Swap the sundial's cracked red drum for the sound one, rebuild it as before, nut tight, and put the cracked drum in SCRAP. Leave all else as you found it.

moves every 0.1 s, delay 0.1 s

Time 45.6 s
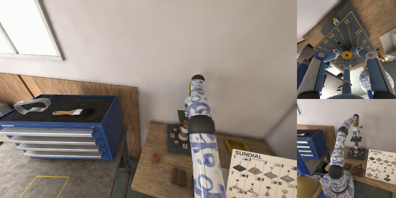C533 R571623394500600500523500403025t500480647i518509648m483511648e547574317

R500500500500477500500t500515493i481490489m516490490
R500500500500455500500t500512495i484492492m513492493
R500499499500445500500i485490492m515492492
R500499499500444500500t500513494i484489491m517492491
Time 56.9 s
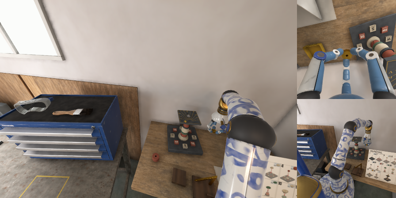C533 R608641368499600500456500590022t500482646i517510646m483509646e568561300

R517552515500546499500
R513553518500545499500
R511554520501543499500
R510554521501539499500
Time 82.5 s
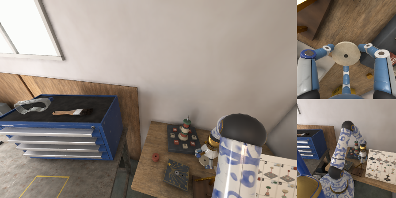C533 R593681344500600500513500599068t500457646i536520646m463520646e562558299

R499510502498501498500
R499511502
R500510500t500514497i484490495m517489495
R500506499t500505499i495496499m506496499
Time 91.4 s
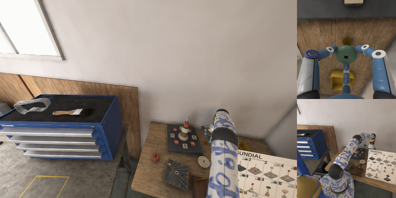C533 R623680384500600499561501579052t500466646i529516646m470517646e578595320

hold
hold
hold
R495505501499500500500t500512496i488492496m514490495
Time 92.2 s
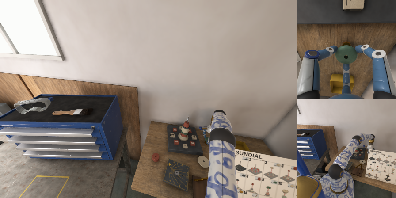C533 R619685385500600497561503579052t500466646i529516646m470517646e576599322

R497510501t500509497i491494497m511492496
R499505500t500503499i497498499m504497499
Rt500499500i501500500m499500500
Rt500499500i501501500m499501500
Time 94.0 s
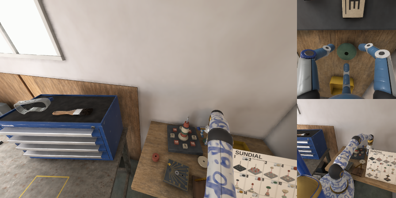C533 R615681384500600496560504580066t500459647i536521647m464521647e573593321

R468459482501492500500t500505500i495497500m505497500
R465458481501490501500t500502500i498499500m502499500
R464458482500489501500t500505498i494496498m506496498
R463459483499489501500t500503500i498499500m502498500
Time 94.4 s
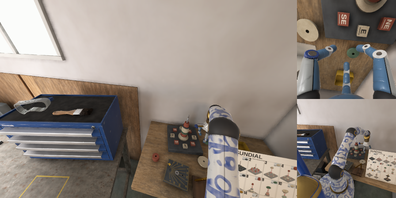C533 R599661376500600498547502588053t500465646i530517646m470517646e563571312

R461459486500488500500t500505499i494497499m506496499
R461459489500487501500t500500501i500500501m500500501
R460459493500487501500
R460461500500488501500t500499500
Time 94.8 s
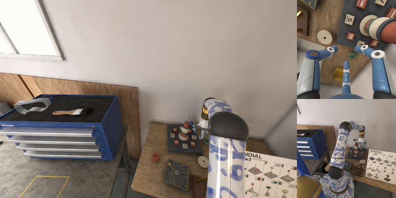C533 R585646372500600499532501595050t500466647i528516647m472516647e554558301

R462466513500488500500m499501500
R466474527500489500500
R478489540500491501500
R491502545500493501500
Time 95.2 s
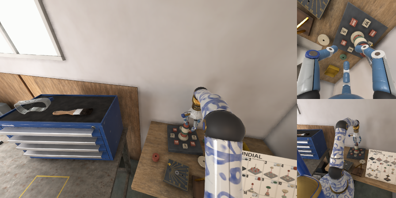C533 R571635383501600500516500599051t500466646i529517647m471517647e550560305

R499508537500495501500
R501508524500497500500
R502504511
hold
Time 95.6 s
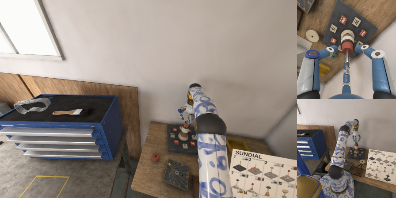C533 R571637394500600499511501599051t500466646i529517647m471517647e552571315

R501500500
R500500500
hold
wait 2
R500506500501500500500
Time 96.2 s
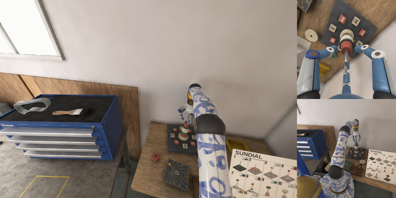C533 R571637394500600499511501599051t500466646i529517647m471517647e552571315

R500514501
R500517501
R500516500
R500509499
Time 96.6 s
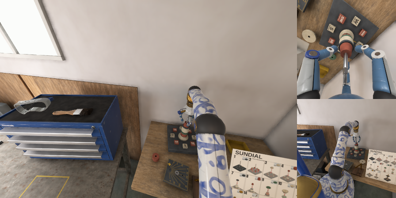C533 R571643394500600500511500599051t500466646i529517647m471517647e552572315

hold
hold
Rt500502500i497498500m503498500
Rt500508500i492495500m508496500
Rt500511500i489494500m511494500
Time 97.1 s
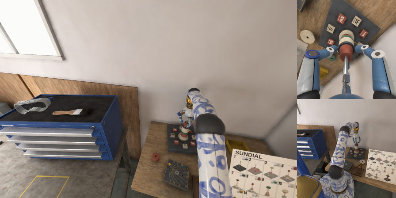C533 R571645394500600500511500599049t500467646i528516647m472516647e552571315

Rt500511500i489494500m511494500
Rt500512500i490494499m510494499
Rt500501500i498499499m502499499
Rt500506497i490494495m510494495
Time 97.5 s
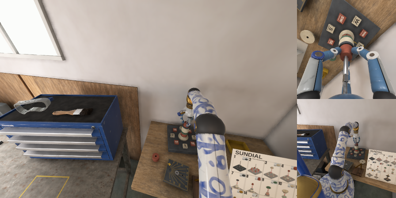C533 R571644394500600500511500599030t500477648i519511648m480512648e552571315

Rt500512493i482490489m518489489
Rt500518491i477487486m523486486
Ri478488487
Rt500517492i479488488m521487488
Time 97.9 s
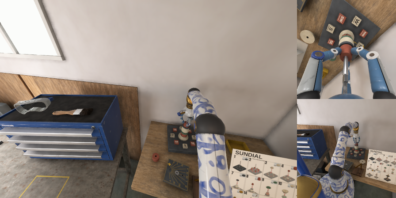C533 R571645394500600500511500599028t500477646i518510646m481512646e552572315

Rt500511495i486492493m515490492
hold
Ri485492493
Rt500512495
hold
R501497500
R501492500
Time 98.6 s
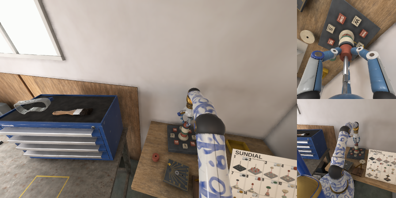C533 R571645394500600500511500599029t500477646i518510646m481512647e552572315

R500479500
R500465499
R500453499
R501450499t500513494i484492492m516489491
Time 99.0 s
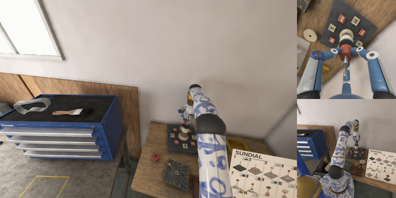C533 R571634394500600500511500599029t500477646i518510647m481512647e553570314

R501457499t500515493i482490490m518487490
R500468499501500500500t500516493i480489489m520486489
R500473499503500500500t500517492i479488488m521486487
R497475498504500500500
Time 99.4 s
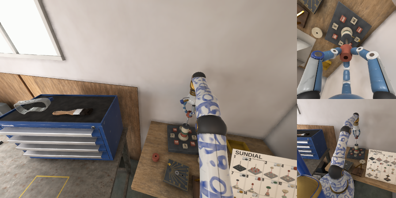C533 R571617394500600502511498599028t500477646i518510646m480511647e554571315

R484485496502498500500
R468498495500495500500
R458517496500493500500
R457533495500492500500
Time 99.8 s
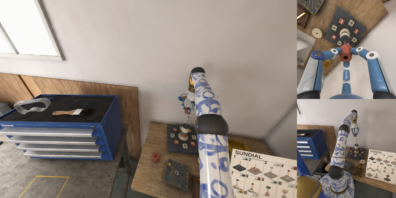C533 R562613392500600505506495600028t500477646i518510646m481511646e548565310

R459542495499491500500
R462546496499489500500
R465549496499488500500e483500500
R468550496499488500500
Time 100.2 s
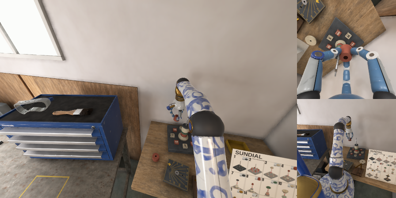C533 R545632390500600503492497600028t500477646i518510646m481511646e540562307

R470552497499489500500
R473553497499489501500
R476554497499489501500
R476554497499490500500
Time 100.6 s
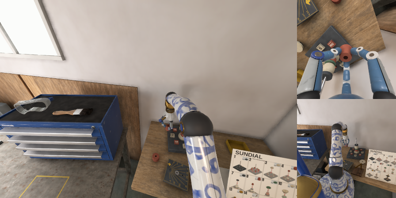C533 R532655389499600501475499597028t500477646i518510646m481511646e536567311

R479554498500491500500
R481552498500493500500i480489489m520485488
R487539498500495500500
R492525499500497500500
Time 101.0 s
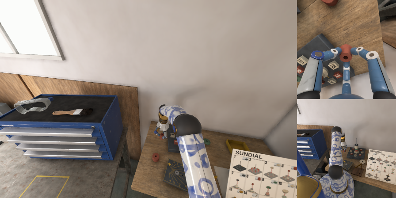C533 R523677388500600500464500593028t500477646i518510646m480511646e532575317

R497512499
R499503500
hold
hold
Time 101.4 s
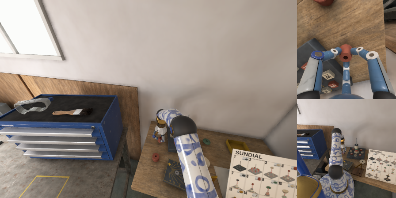C533 R522682388500600500462500593028t500477646i517510646m480511646e531577318

hold
R499504500500500498500
R498510501500500496500
R498512501
R499510500t500513494i486491492m516489491
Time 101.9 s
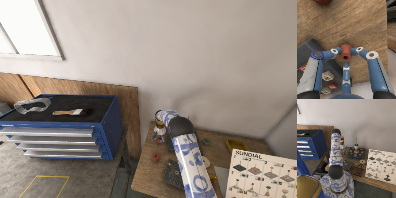C533 R522685388503600500462501592028t500477646i517510646m480511646e529579319

R501506499t500505499i495497498m506496498
R500502500t500499500i501500500m499500500
Rt500499500i501501500m499501500
Rt500499500i501501500m499501500
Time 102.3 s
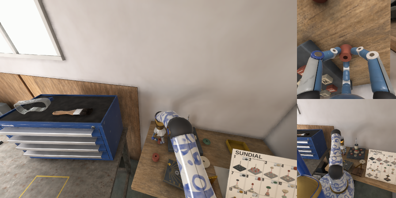C533 R522687388503600500462501593033t500474647i519511647m478512647e529580320

Rt500498500i502501500m499501500
Rt500495500i506504500m495503500
Rt500492500i508505500m494504500
Rt500495500
Rt500498500
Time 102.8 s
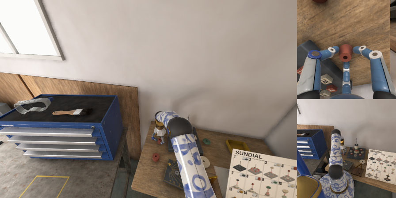C533 R521687388503600500462501593046t500468647i526515647m473515647e529580320

hold
hold
R500489500
R502475499500501500500t500498500i502501500m498501500
R509460495502504501500t500492500i507504500m493504500
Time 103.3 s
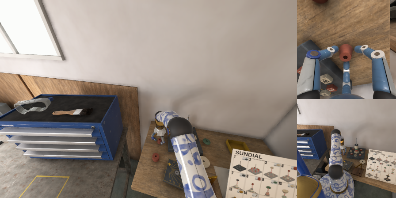C533 R522684388503600500462501593048t500468647i528516647m472516647e529577318

R517450491505508502500t500487500i512507500m489507500
R529448486507511503500t500488500
R538452482508512504500t500493500
R546458481509514503500
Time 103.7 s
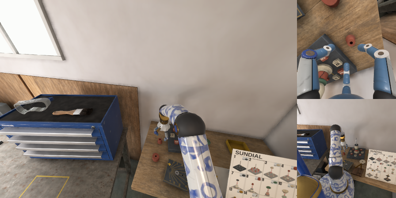C533 R531664384500600508474492596072t500455647i538522647m462522647e536560305

R550463482510515503500
R552467485510515502500
R554471491509515502500
R555479503509513501500
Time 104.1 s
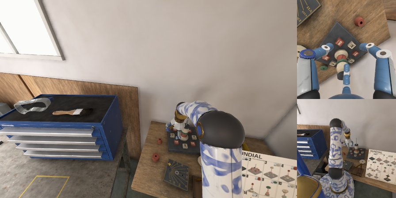C533 R552648378500597524496476597075t500454647i540523647m461523647e544549290

R549487515508511500500
R533496522505508499500
R514502521502504499500
R503503513
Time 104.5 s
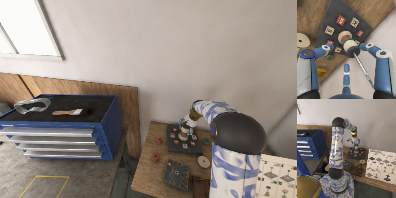C533 R570643384503595532510467594075t500454647i540523647m461523647e548551293

R500501504501500500500
R500500500
hold
hold
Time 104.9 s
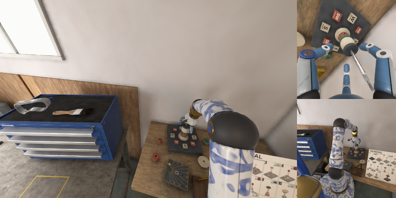C533 R570644386503594533510467594075t500454647i540523647m461523647e549551293

hold
R501509503
R501518506
R501523508
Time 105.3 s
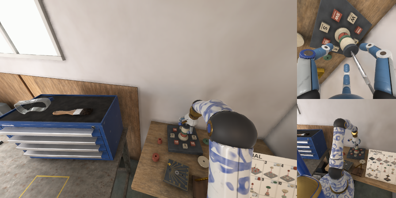C533 R570648388503594533510467594075t500454647i540523647m461523647e549553296

R501521507
R501512504
hold
hold
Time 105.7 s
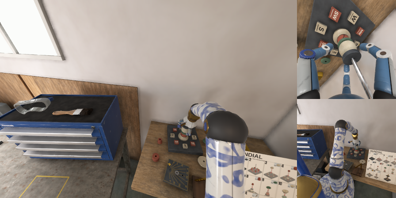C533 R571654389503594533510467594075t500454647i540523647m461523647e550555299

Rt500503500i498499500m503498500
Rt500509500i493496500m507495500
Rt500512500i490494500m511494500
Rt500505500i496498500m503498500
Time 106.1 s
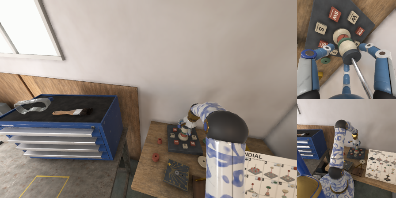C533 R571653389503594533510466594062t500462647i535520647m466519647e550555299

Rt500505499i493496499m507496498
Rt500508498i489494497m512493496
Rt500513496i483490494m518490493
Ri483491494m517491494
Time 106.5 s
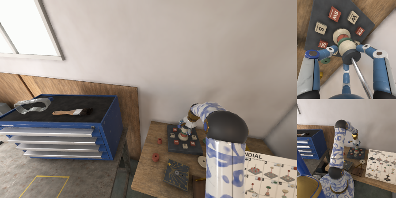C533 R571653390503594533510466594050t500471645i532517646m469516646e550555299

hold
Ri484493495
Rt500499500i486494495m515494495
Rt500498501i487495496m514494496
Rt500497501i488495497m513495496
Rt500498501i487495497
Ri487495496m514494496
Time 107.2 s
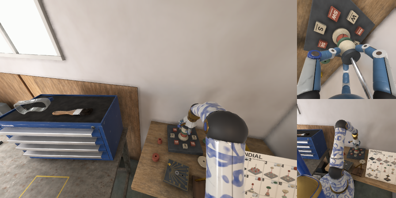C533 R571653390503594534510466594048t500474644i531516646m469515646e550555299

Rt500501500i486494496m515494496
Rm515494495
hold
R499497498i487494496m514494496
R500494498t500493503i496500501m503501501
R500485498
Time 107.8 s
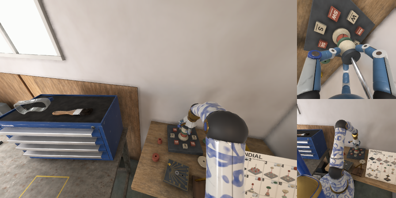C533 R571653390503594533510466594047t500475644i531516646m469515646e550555299

R500475497i495500500m505501500
R500464498i493500499
R500457499t500499500i493499499m506499499
R501456499i492498499m507498499
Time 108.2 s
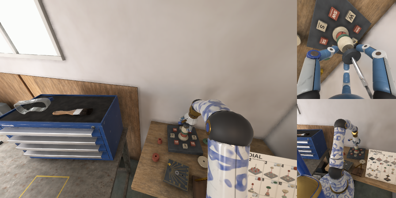C533 R571641389503594533510466594054t500468647i532518648m468518648e549552294

R501461499i492498498m508498498
R501467499i491497498m508497498
R500471499500501499500i490496498m508497498
R500472499i489497497m509497497
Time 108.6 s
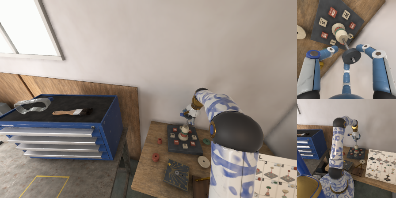C533 R571625389504594533510466594054t500468647i532518648m469518648e548549290

R497474499i489497497m509497497
R481483498500504500500i489497497m510497497
R462495496500508500500i488498497m511498497
R449511495500513500500i488498497e474495493
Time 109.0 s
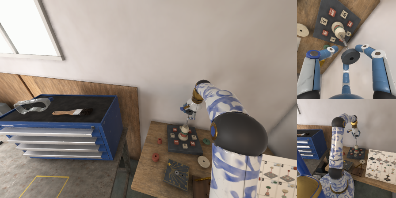C533 R565617388505594533514466593052t500468647i531516647m469516647e544548288

R446526494500517500500m512498497
R449538494500519500500i487498496m513499497
R455545495501520500500
R461549496501521500500i486498496m514499497
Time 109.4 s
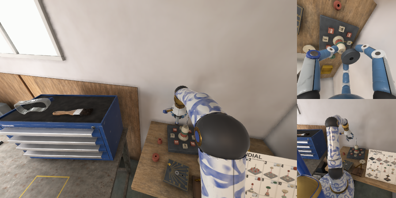C533 R544630386514594530537467587052t500468647i530516647m469516647e533549289

R465554496500522500500
R469556497500521500500m515499497
R473557497501520500500i485499496
R477556498501518501500m516499496
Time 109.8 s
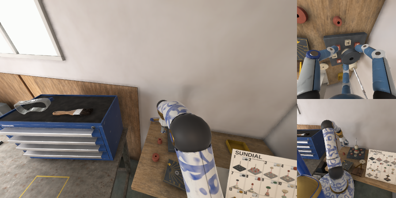C533 R530653384523594525562466571052t500468647i530516647m469516647e519558297

R480554498500515501500m517498496
R486543499500510500500i484499496
R491527499501505500500m518498496
R496513498m518498495
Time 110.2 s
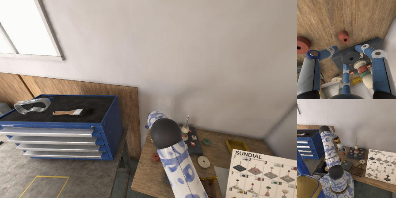C533 R522675383527594520575466557052t500468647i530516647m469517647e510568304

Ri483499496m519498495
Ri483499495
Ri482499495m520497494
hold
Ri481498495
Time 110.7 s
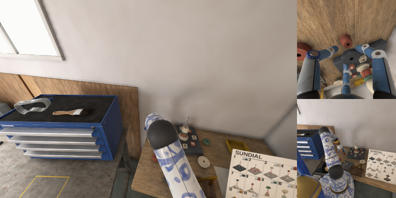C533 R522676383527594520575466557052t500468647i530516647m469517647e510568304

Rm521497494
hold
R500500501i480498494
R496505502499501500500m522497493
R492511503i479498494m522496493
R489515504
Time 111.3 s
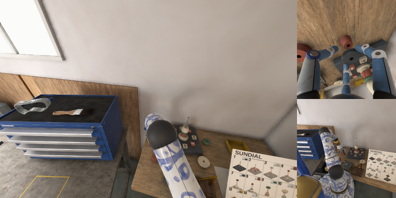C533 R520678384527594519575467557052t500468647i530516647m470517647e509571306

R490516503m523496493
R494513502i478498494
R498510501t500497500i480500494m521498493
R499505499t500491500i486503495m515501494
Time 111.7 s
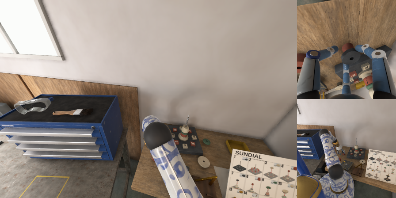C533 R517684385527594519575467557052t500467647i531517647m470517647e506575308

R499501499t500486500i492507496m509505496
R499499499t500483500i498510497m502509497
R499499499t500501500i489502497m511502497
R499499499t500500499i493502498m505502498
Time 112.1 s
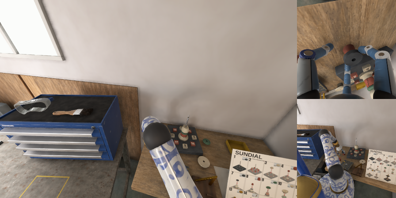C533 R517685384527594519575467557069t500452647i532526645m469524645e506575308

R499499499499500500500t500502500i496499499m504502499
Ri498499499m502503499
Ri499499500m501503500
R501500500i500498500m500502500
